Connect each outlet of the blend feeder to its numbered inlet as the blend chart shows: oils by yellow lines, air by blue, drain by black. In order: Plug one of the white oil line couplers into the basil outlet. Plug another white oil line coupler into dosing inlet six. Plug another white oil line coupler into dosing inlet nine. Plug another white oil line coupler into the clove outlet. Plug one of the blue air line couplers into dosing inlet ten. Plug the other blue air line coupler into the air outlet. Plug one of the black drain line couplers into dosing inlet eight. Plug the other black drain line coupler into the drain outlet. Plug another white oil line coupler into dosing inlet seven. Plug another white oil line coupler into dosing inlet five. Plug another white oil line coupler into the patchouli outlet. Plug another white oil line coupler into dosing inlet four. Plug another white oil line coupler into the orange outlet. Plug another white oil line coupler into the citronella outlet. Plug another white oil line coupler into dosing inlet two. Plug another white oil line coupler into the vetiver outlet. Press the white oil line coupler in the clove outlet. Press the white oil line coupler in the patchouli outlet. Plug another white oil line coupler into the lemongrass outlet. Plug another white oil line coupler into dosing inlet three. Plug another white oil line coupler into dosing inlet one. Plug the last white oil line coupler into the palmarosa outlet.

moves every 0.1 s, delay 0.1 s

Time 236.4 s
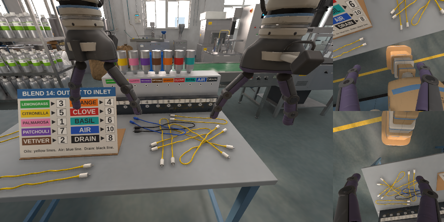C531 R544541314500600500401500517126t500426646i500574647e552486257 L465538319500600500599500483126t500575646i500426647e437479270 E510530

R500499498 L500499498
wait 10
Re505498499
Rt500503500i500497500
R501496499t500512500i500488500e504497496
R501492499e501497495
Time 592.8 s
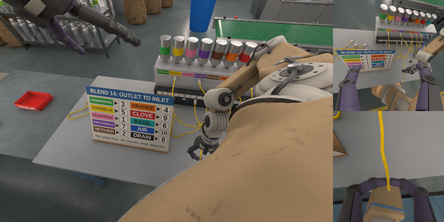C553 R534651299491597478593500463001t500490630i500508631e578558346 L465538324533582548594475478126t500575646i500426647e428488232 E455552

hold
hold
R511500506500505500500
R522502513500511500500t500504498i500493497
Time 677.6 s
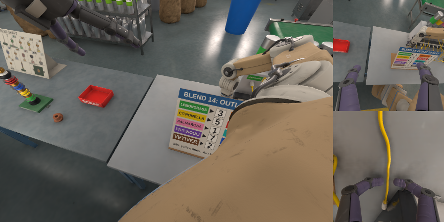C553 R582664373521598500495501600018t500482630i500518630e588555341 L465539323533582548594475478126t500575646i500426647e428486230 E455552

R500500498t500498501i500501501
Rt500501499i500497499
Rt500503499i500495498
Ri500494498
Rt500503499i500495498
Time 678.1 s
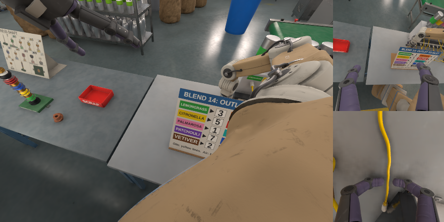C553 R583665373521598501495500600015t500483629i500515629e587556341 L465539323533581548594475478126t500575646i500426647e428486231 E455552

Rt500503499i500496499
Rt500503502i500498503
Ri500498503
Rt500503502i500498503
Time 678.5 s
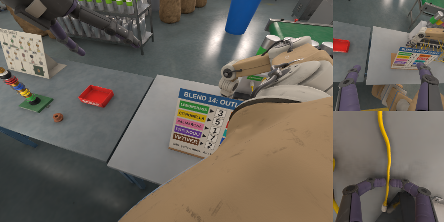C553 R583665373521598501495500600006t500487628i500510628e587556341 L465539323533582548594475478126t500575646i500426647e428486231 E455552

Rt500504501i500496501
Ri500495500
Rt500504500i500495500
Rt500500499i500499499
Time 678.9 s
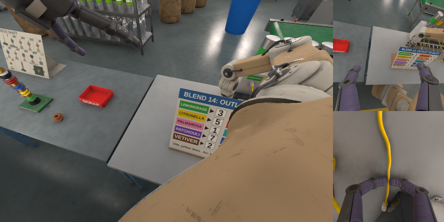C553 R583664373521598501495500600002t500490630i500508631e588556341 L465539323533581548594475478126t500575646i500426647e428486231 E455552

R499500499t500502498i500496497
R488500500t500504497i500492495
R473499501500501500500t500505498
R463498502t500505498
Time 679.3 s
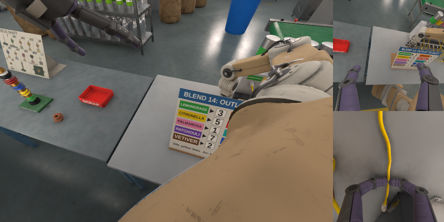C553 R581664373521598501495500600001t500490630i500508630e587556341 L465539324533582548594475478126t500575646i500426647e428487231 E455552

R462498502500501500500
R461498502i500492496
R462498502501501500500
R464499503t500504498i500493497
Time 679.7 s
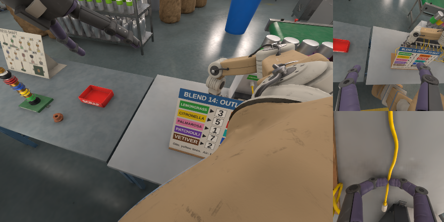C553 R565664375521598501496500600001t500490630i500508631e579562344 L465539323533582548594475478126t500575646i500426647e428486231 E455552

R465499503500500500500t500503499i500495498
R473498504500494500500t500502499i500496498
R484499505500486499500t500503498i500495497
R492499506501481499500
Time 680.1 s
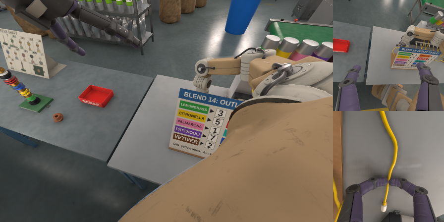C553 R552664377521598501494500600001t500490630i500508631e570566347 L465539323533581548594475478126t500575646i500426647e428486231 E455552

R495499506501480499500i500494497
R498499506501480498500t500504498
R498498506501480498500i500493497
R500498507501480499500t500505498i500493496
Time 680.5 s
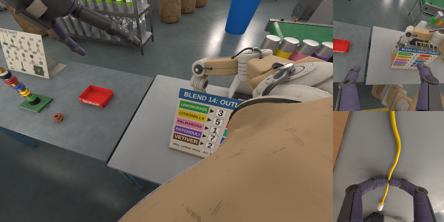C553 R549664380522597508466500594001t500490630i500507631e569566347 L465539323533581548594475478126t500575646i500426647e428486231 E455552

R504499507501481499500i500492496
R507499508501481499500
R510499508501480498500
R511499509502480498500
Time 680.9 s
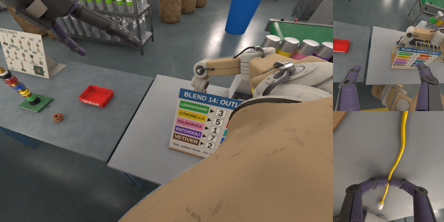C553 R550664384520597515441500581000t500490630i500507631e571565347 L465539323533581548594475478126t500575646i500426647e429486231 E455552

R510499508502481499500
R507499505501487500500
R503499501
hold
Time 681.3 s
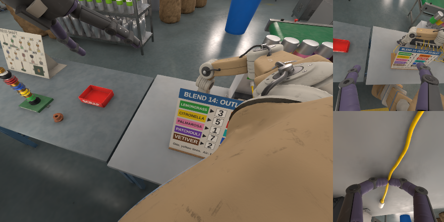C553 R554664388517596521423500563000t500490630i500507631e575563346 L465539323533581548594475478126t500575646i500426647e428486231 E455552

hold
hold
Rt500504498i500493496
Rt500499499i500500498
Rt500492500i500509499
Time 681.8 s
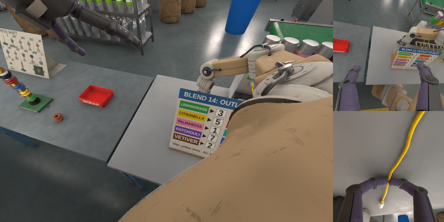C553 R554664388517596521422500563000t500490630i500507631e576562346 L465539323533581548594475478126t500575646i500426647e428486231 E455552

Rt500488502i500513500
Rt500488502i500513500
R500498498t500490503i500508501
Rt500492502
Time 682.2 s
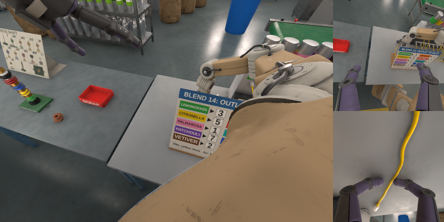C553 R554664388517596521422500563022t500481630i500520630e576562346 L465539323533581548594475478126t500575646i500426647e428486231 E455552

Rt500494501i500501500
hold
hold
R500497498t500499501
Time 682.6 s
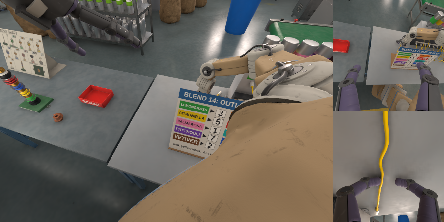C553 R554664388517596521422500563029t500475630i500521630e575562346 L465539323533582548594475478126t500575646i500426647e428486231 E455552

R500492498
R500485499t500504499i500497499
R500477499t500507497i500493497
R500475499t500503499i500500501
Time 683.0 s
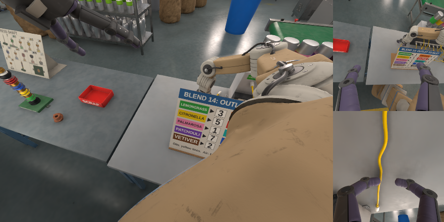C553 R554661388517596522422500563027t500477630i500520630e576561346 L465539323533582548594475478126t500575646i500426647e428486230 E455552

R500484498t500500501i500502501
hold
hold
R513499510503502497500
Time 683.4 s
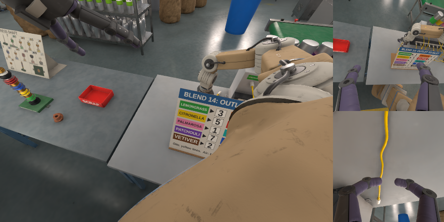C553 R554656388517596522422500563025t500478630i500520630e579558346 L465539323533581548594475478126t500575646i500426647e428486231 E455552

R528498521506505494500
R535498525507507493500
R535498525507507493500e493502503
R534499525507507493500
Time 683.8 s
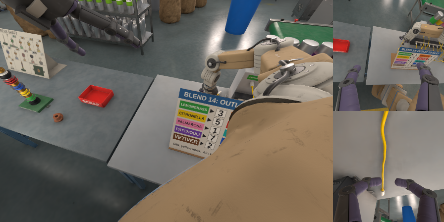C553 R566656397526593527427501568026t500478630i500521630e578558346 L465539323533582548594475478126t500575646i500426647e428486230 E455552

R533498525508506493500
R535498525508506492500
R532498523507506493500
R521498514505504495500
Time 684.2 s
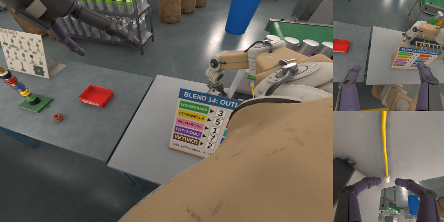C553 R580656408538587532434501575026t500478630i500521630e575560347 L465539323533581548594475478126t500575646i500426647e428486230 E455552

hold
hold
R500497498
hold
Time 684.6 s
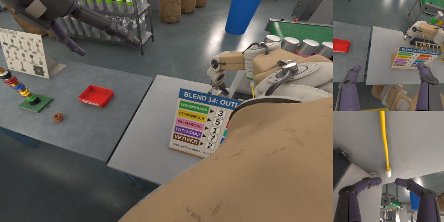C553 R584656411541585534436500576026t500478630i500521630e573562347 L465539323533581548594475478126t500575646i500426647e428486230 E455552

hold
R504508502500501501500
R507517506
R506518504
R502512500
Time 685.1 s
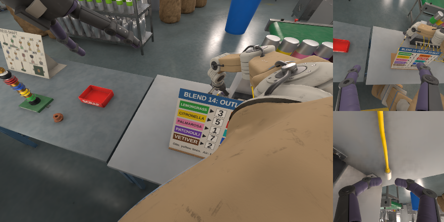C553 R585660413541585533436500577026t500478630i500521630e569565347 L465539323533581548594475478126t500575646i500426647e428486230 E455552

R500507498
R500503497
hold
hold
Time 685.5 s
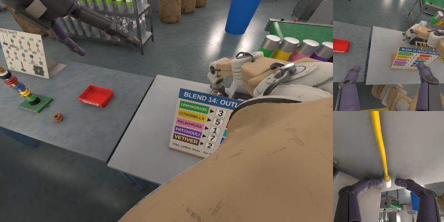C553 R586664413541585534436500577026t500478630i500521630e565569347 L465539323533581548594475478126t500575646i500426647e428486230 E455552

Rt500505500i500495500
hold
hold
Rt500503501i500496501
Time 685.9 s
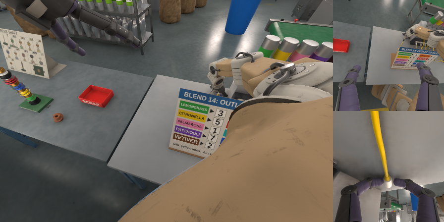C553 R586664413541585534436500577017t500483629i500517630e565569347 L465539323533581548594475478126t500575646i500426647e428486231 E455552

Ri500496501
Rt500502501i500496501
Rt500501499i500495498
Rt500508494i500485490
